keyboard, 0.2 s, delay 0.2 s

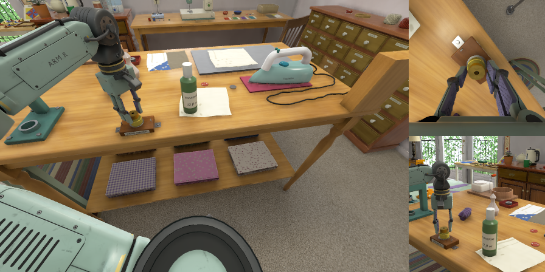R -243 343 419, -1 100 0, -52 0 -85, 42. Base. Camera 415, 0 74 67, 100 0 0

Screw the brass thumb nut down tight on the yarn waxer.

> a1 s1 q24
